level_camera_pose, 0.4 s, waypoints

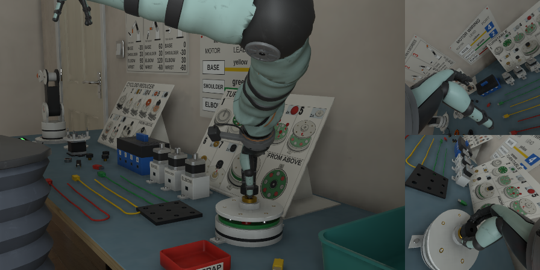R 94 245 851, 0 100 -1, 11 1 99, 29, tips 11 19 104, 20 60 105, 5 61 105. L -338 -115 1177, 0 100 0, -64 -1 -76, 81, tips 13 10 103, 18 -89 104, 3 -90 105. Base. Camera 339, 0 16 99, 100 0 0
R523561463500600499511501599029t500500500i500500500m500500500 L416471544500600500436499424081t500500500i500500500m500500500 B500500500

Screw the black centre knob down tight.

R524561463500600500579500562014t503515496i499490497m500493498 L416471544499600500435499424081
